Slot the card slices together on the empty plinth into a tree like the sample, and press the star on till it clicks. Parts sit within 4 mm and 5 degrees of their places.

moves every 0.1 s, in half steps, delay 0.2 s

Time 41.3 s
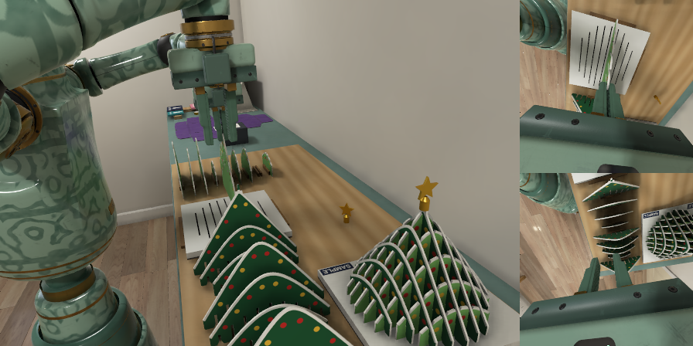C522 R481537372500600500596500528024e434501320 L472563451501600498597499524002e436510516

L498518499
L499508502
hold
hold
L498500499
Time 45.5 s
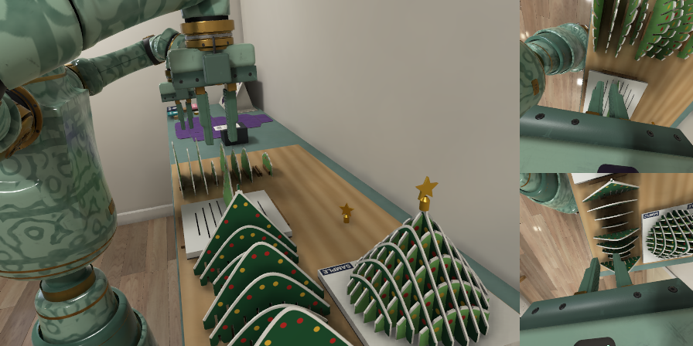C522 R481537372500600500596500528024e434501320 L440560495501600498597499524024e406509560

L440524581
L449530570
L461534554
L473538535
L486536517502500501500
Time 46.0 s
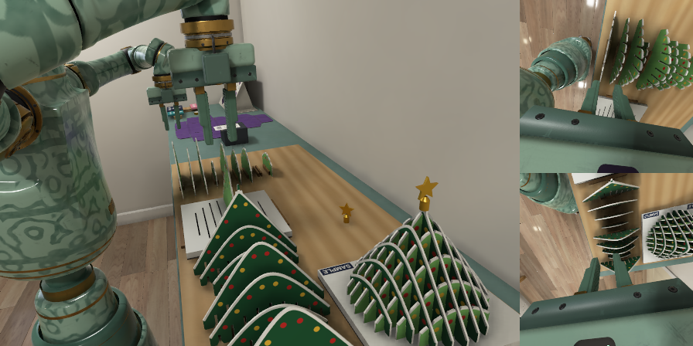C522 R481537373500600500596500528024e434501320 L426567515501600498597499524024e381517573

L494526506
L499516502
hold
hold
hold
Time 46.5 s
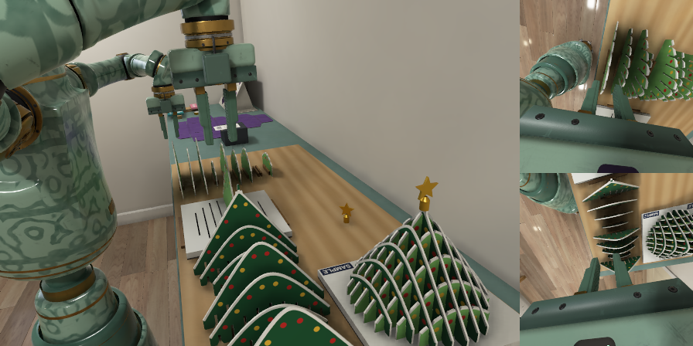C522 R481537372500600500596500528024e434501320 L424573517500600499597500524024e378520574

L502512501
L502526504
L501528503
L502526501
L500516500
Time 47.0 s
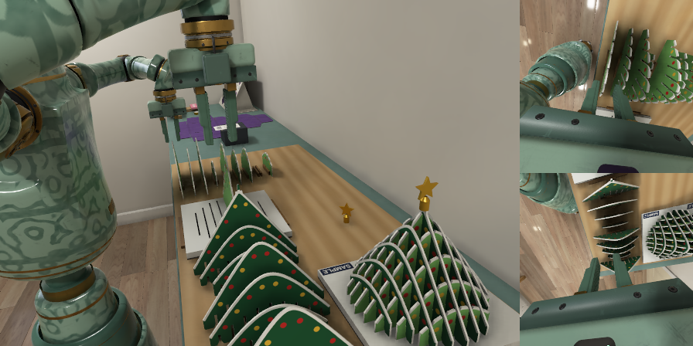C522 R481537373500600500596500528024e434501320 L425578518500600499597500524024e378522574

L500508500
hold
hold
L498498499500500500476
hold
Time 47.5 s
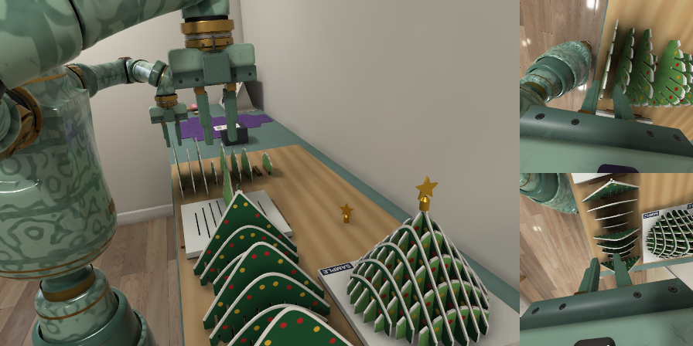C522 R481537372500600500596500528024e434501320 L425580518500600499597500524024e378524574

hold
hold
L500498500
L500484500
L500468500
L501450494
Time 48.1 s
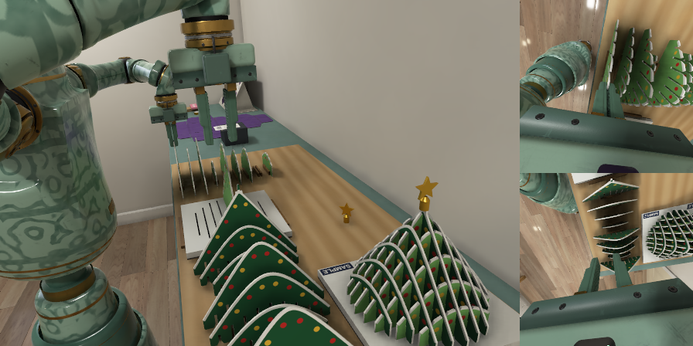C522 R481537373500600500596500528024e434501320 L425579518500600499597500524002e378523574

L504438484
L509434468
L513440452
L521448434
L527458416498500499500
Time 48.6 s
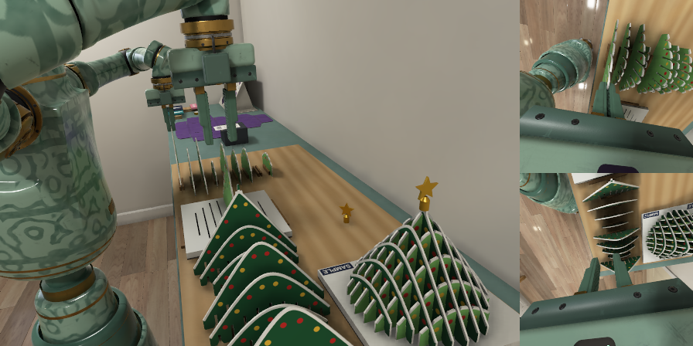C522 R481537373500600500596500528024e434501320 L427563511501600499597500524002e386514571

L533470406
L539482403
L542492405499500497500
L549498406498500496500
L557502408e576500423
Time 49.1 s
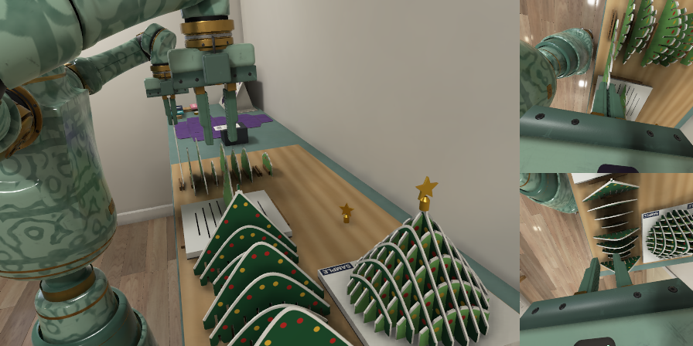C522 R481537372500600500596500528024e434501320 L436556486501600500597499524002e411504555

L564506412497500498500e569510422
L572512421e560514422
L576516426e552520424
L572522433498500496500
L565528438
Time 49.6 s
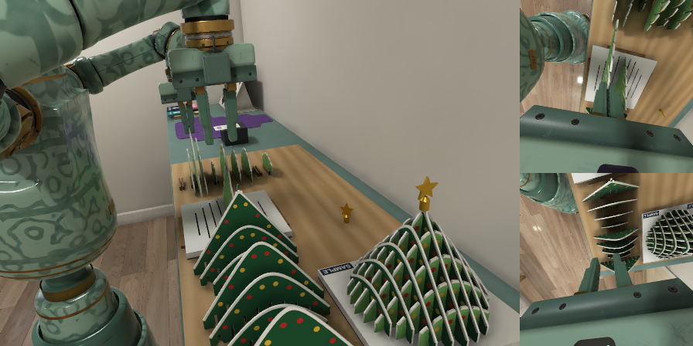C522 R481537372500600500596500528024e434501320 L454558463501600498597499524002e429505533

L548536444
L531542453
L515546469
L506546485
L503536495
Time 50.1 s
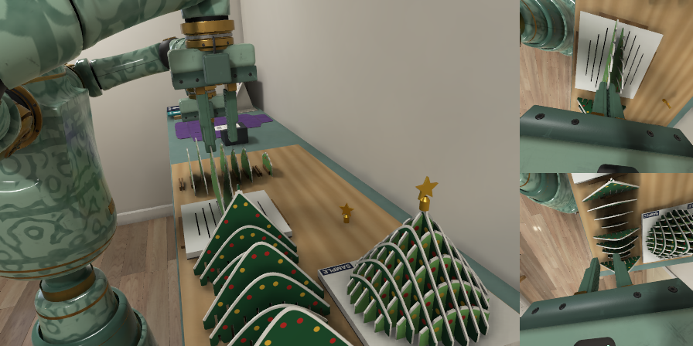C522 R481537372500600500596500528024e434501320 L465568449502600498597498524002e436513518

L501522498
hold
L497502501
hold
hold
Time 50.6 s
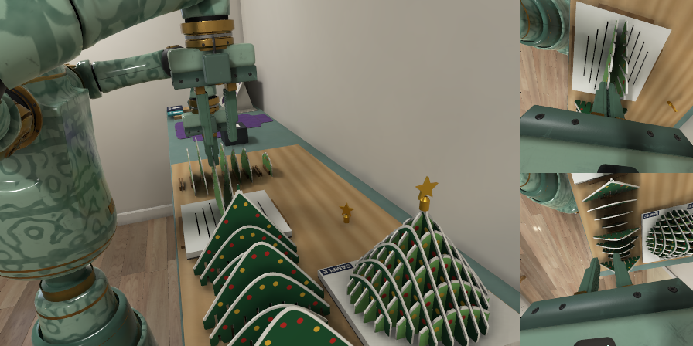C522 R481537372500600500596500528024e434501320 L465573448503600497597498524002e437517517

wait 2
L500500500
L502502501
L502506501
L500508500
L500510500
L499508502
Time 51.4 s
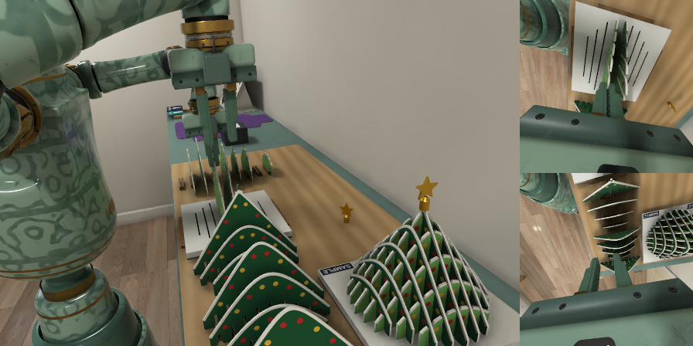C522 R481537372500600500596500528024e434501320 L466574448503600497597498524002e437518517

L497506505
L497506505
L497506501
L499508497
L500508496504500500500
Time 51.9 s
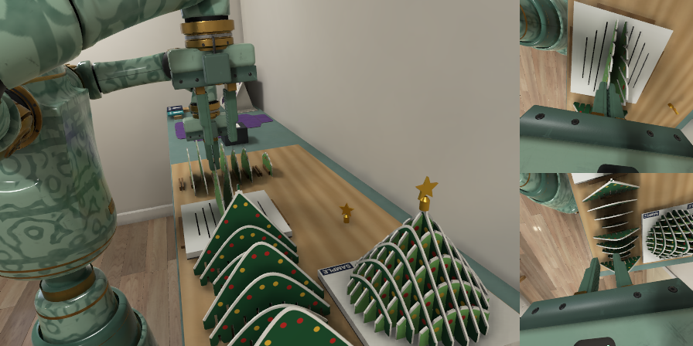C522 R481537372500600500596500528024e434501320 L466577449503600497597498524002e437519518

L500508496
L500506496503500499500
L499504497
hold
hold
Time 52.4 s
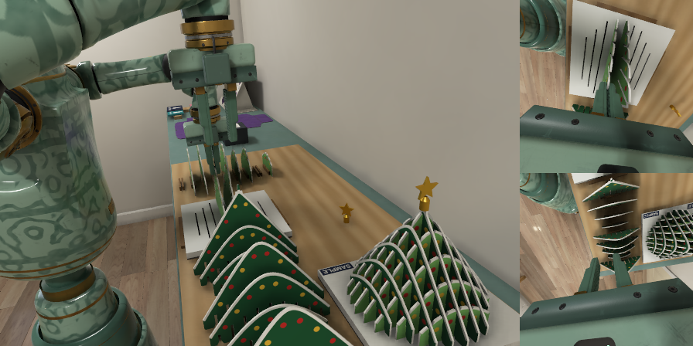C522 R481537372500600500596500528024e434501320 L466579448503600500597497524002e438520515

L499500502500500500510
L499500502500500500506
L500496500
L498482499
L497466501
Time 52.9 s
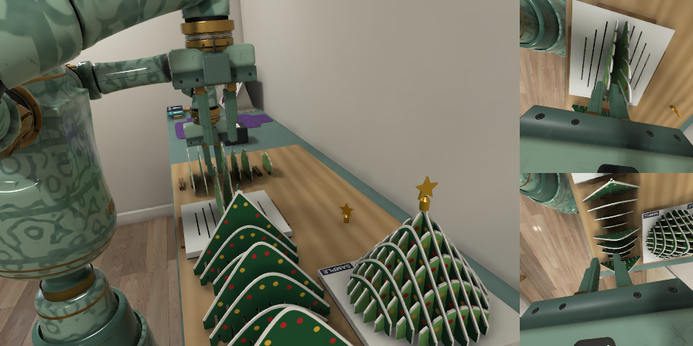C522 R481537372500600500596500528024e434501320 L466579448503600500597497524006e438520516

L496458511
L492456526
L484460548
L477464570
L471468587e465490582
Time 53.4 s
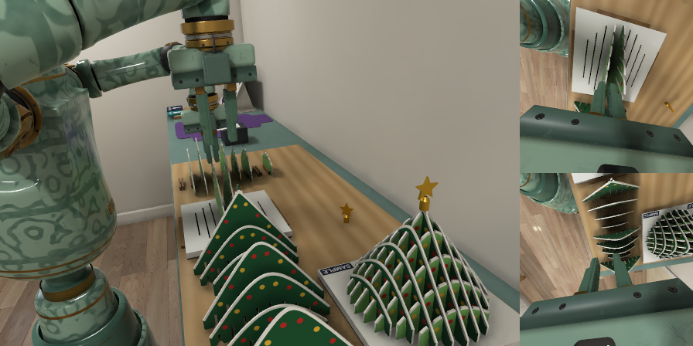C522 R481537372500600500596500528024e434501320 L464569453503600500597497524006e435512521

L468476597501500503500e458498587
L468486601e449494586
L467488603501500503500e440494586
L465492602e435502583
L465496602501500503518e432510576
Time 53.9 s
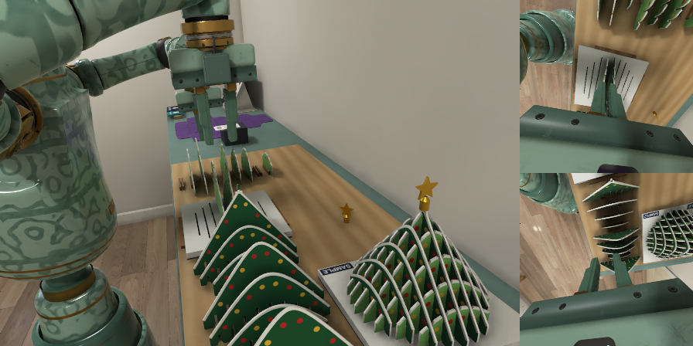C522 R481537372500600500596500528024e434501320 L457563477503600499597498524006e422510545

L468500601
L468502601
L466510600
L468516592501500503500
L474522579
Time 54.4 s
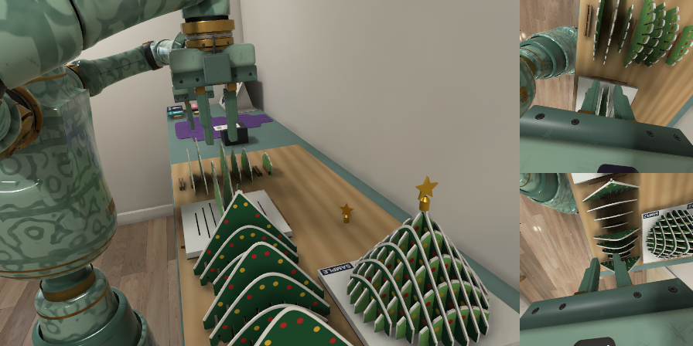C522 R481537372500600500596500528024e434501320 L448562504502600499597498524024e401514564

L481530563
L486534540
L492534523
L497526510
L498518503
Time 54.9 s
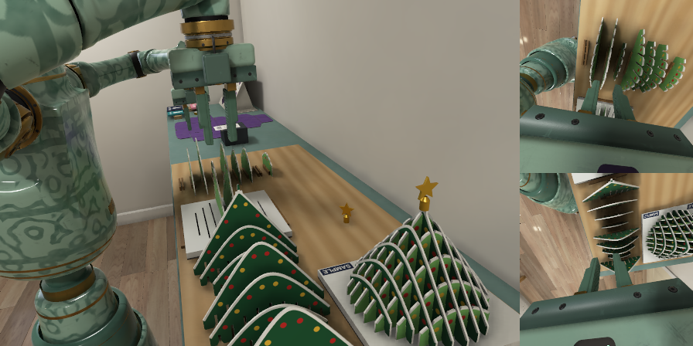C522 R481537373500600500596500528024e434501320 L443570521501600499597499524024e389521571

hold
hold
hold
L501512498
L503524499
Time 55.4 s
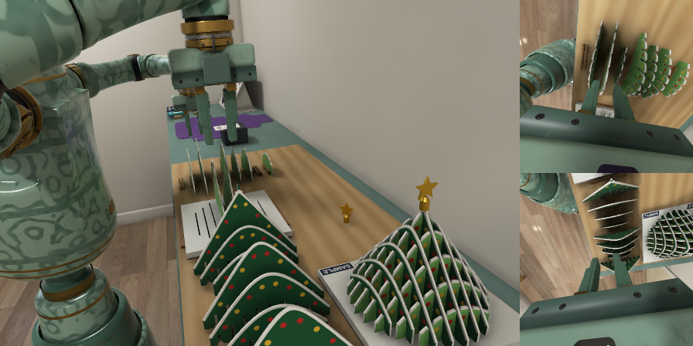C522 R481537372500600500596500528024e434501320 L443573522501600499597499524024e388522571

L503528502
L502524501500502500500
L500516500
hold
L500502500
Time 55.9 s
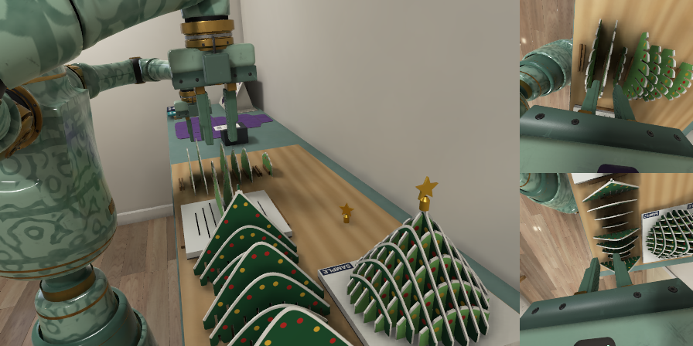C522 R481537373500600500596500528024e434501320 L444579522500600499597500524024e389525571

L498500499500500500476
hold
hold
hold
L500498500
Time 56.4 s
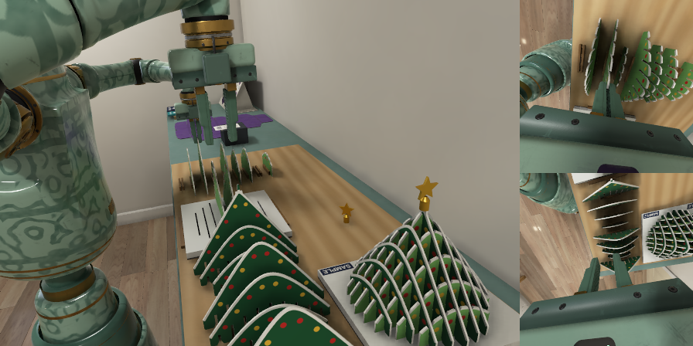C522 R481537372500600500596500528024e434501320 L444580522501600499597500524002e389525571

L500484500
L500466500
L499444497
L501426494
L506412485
L509404475
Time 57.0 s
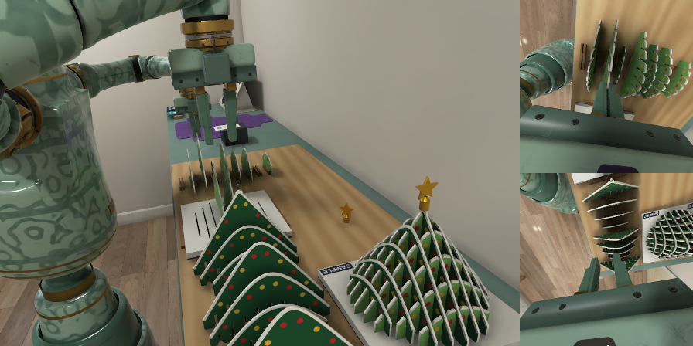C522 R481537373500600500596500528024e434501320 L444569522501600499597499524002e389519571

L515412465
L526422455
L538438445
L549454438
L556472429497498501500
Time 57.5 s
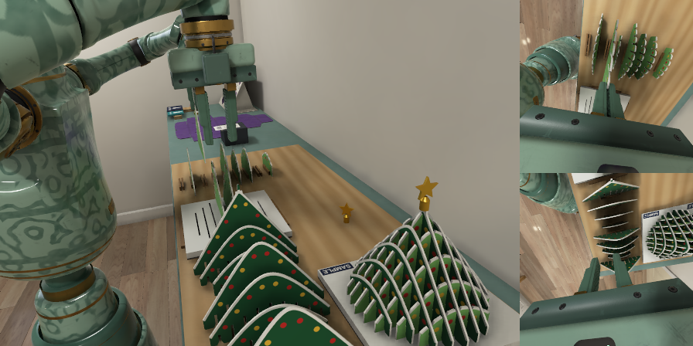C522 R481537372500600500596500528024e434501320 L449546511500600499597500523002e400505563

L561486420
L558500413
L553512406
L545522404497500498500
L541530404
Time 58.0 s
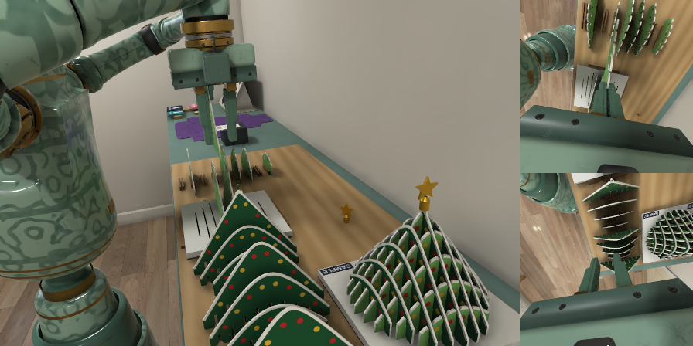C522 R481537372500600500596500528024e434501320 L465543488499600499597501524002e419500544

L536536403
L533542406
L528552410
L523560419498500499500
L516566435
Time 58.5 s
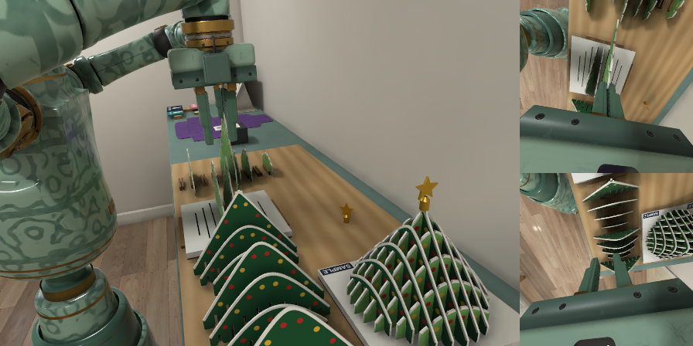C522 R481537372500600500596500528024e434501320 L474552465499600498597502524002e433505523

L512568454
L506562473
L502552488
L500538496
L500522500498500499500
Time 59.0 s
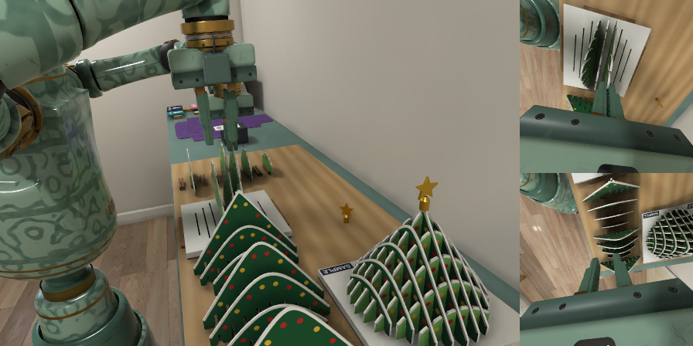C522 R481537372500600500596500528024e434501320 L477569451499600497597502524002e438516513

L497510501
hold
hold
hold
L500500500
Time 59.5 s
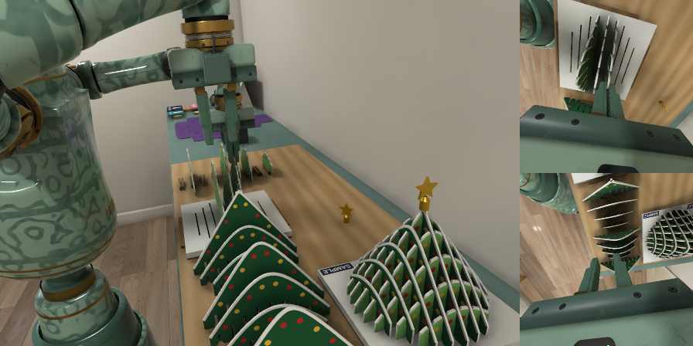C522 R481537372500600500596500528024e434501320 L477573451499600496597502524002e438518514

L500502500
L498504499
L498506499
L498510499
L496508502
L497506505
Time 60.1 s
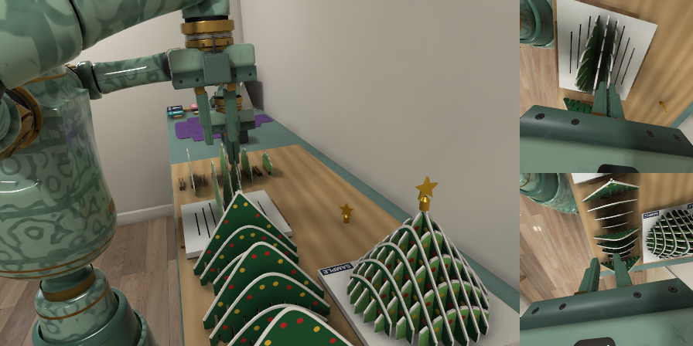C522 R481537372500600500596500528024e434501320 L477575451499600496597502524002e438519514

L498506503
L499506502
L499508497502500501500
L500508496503500502500
L500508496504500500500
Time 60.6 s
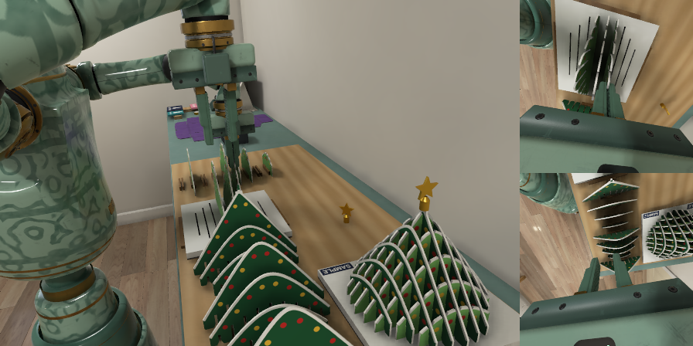C522 R481537372500600500596500528024e434501320 L477577451499600497597502524002e438520514

L500506496
L499504497
hold
hold
hold
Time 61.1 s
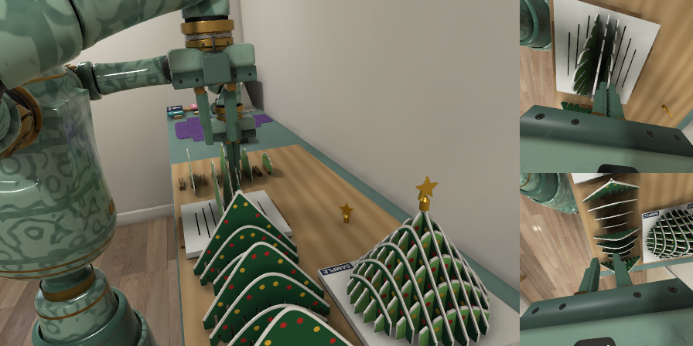C522 R481537372500600500596500528024e434501320 L477579450499600499597502524002e438521512

hold
L500500500
hold
L500500500500500500500
hold
hold
L500500500500500500510
L500500500500500500506
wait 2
L497496501
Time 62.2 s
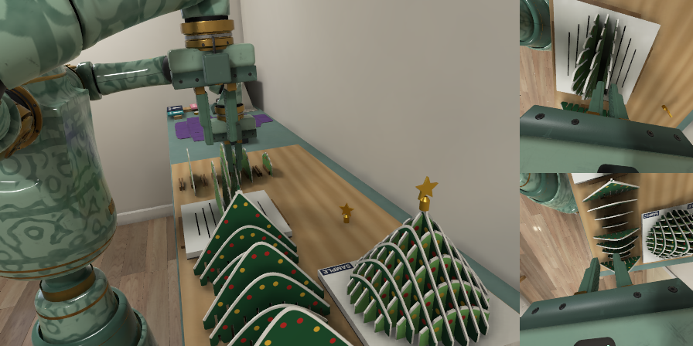C522 R481537372500600500596500528024e434501320 L478579450498600499597502524006e438521512

L500484500
L499468502
L496452507
L488444516
L482446529
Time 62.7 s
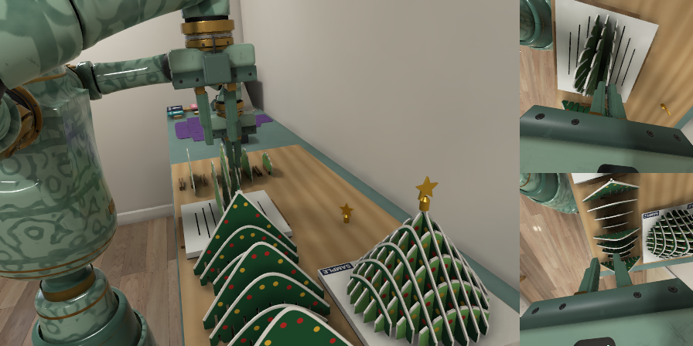C522 R481537372500600500596500528024e434501320 L477574451498600499597502524006e438517513

L473454544
L461466561500500500500
L450476575e467488583
L445488586
L443498589502500501500
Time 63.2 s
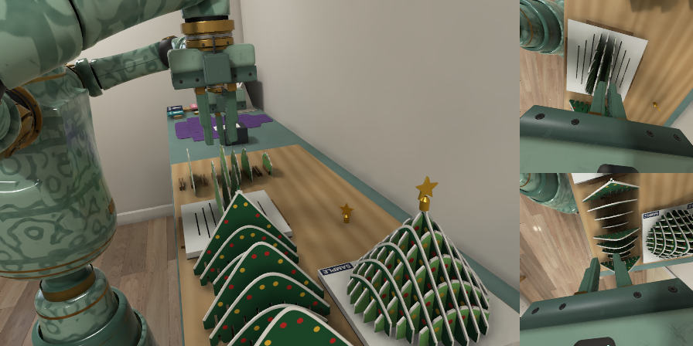C522 R481537372500600500596500528024e434501320 L470562462499600499597501524006e432509528

L444504588
L444510588
L443514589
L441516588500500500518
L442520587
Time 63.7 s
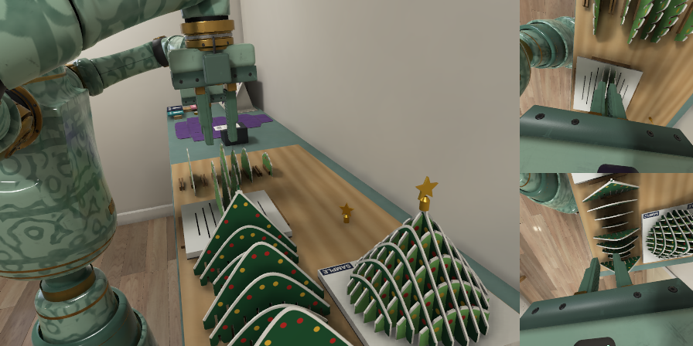C522 R481537372500600500596500528024e434501320 L454563489500600499597500524006e417511552

L445524586502500501500
L446530584
L449534579502500501500
L455538567
L466540552
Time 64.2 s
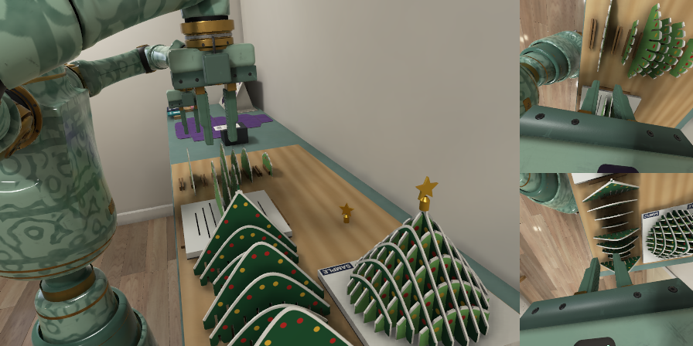C522 R481537372500600500596500528024e434501320 L441569509501600499597499524024e394518569

L477540533
L487536518
L495526509
L498516503
L498508499
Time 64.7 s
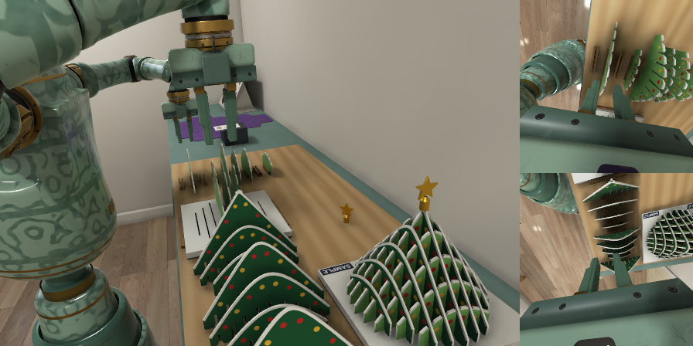C522 R481537372500600500596500528024e434501320 L435579520501600499597500524024e384524573

hold
hold
L500512500
L500526500
L500530500
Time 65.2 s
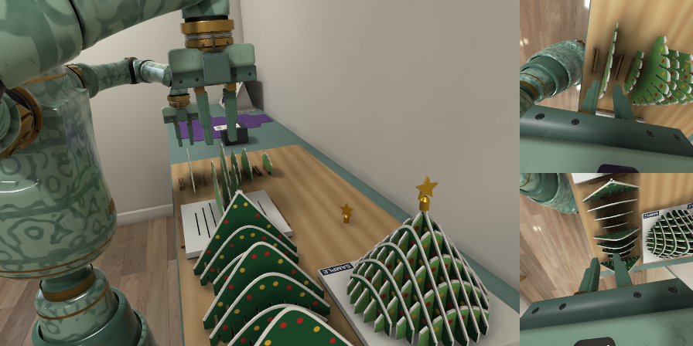C522 R481537372500600500596500528024e434501320 L434582520501600500597499524024e384525573

L500524500
L498514499
L498508499
hold
hold
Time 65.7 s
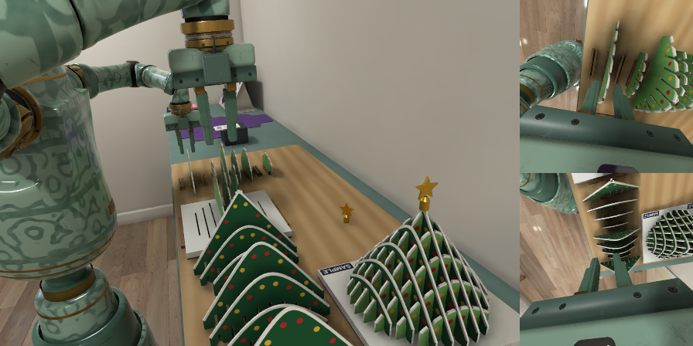C522 R481537372500600500596500528024e434501320 L435588520501600500597500524024e384527573

L500498500500500500476
hold
hold
hold
L499496502
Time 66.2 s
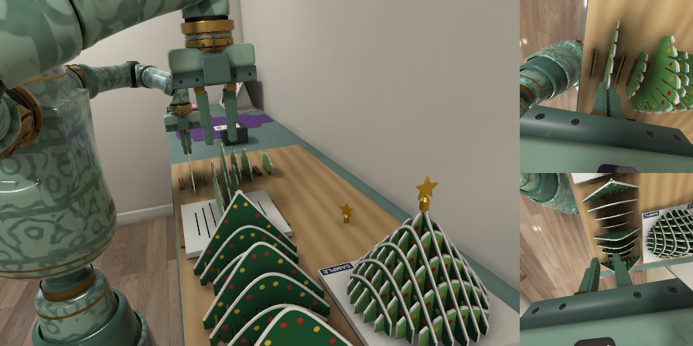C522 R481537372500600500596500528024e434501320 L435588520500600500597500524002e384527573

L500484500
L499472497
L503462490
L508456477
L517456454
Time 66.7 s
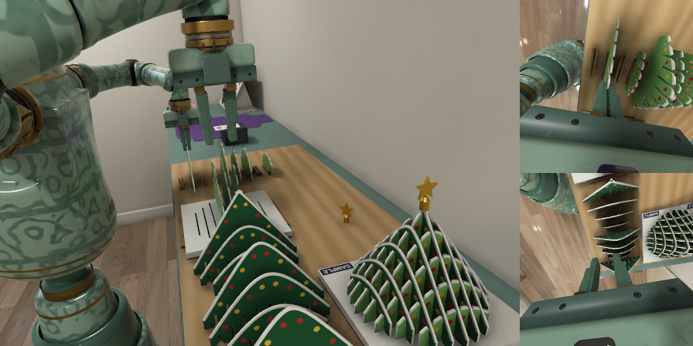C522 R481537373500600500596500528024e434501320 L435581519501600500597499524002e385525572

L524460433
L531468417498500499500
L534474404
L536480401
L536484399497500498500
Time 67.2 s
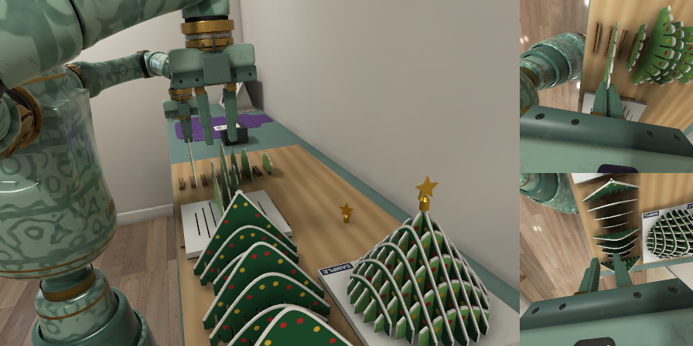C522 R481537372500600500596500528024e434501320 L442573500501600500597499524002e404518563

L536490401
L536492399
L536496399
L536500399498500496500e559506416
L535506402
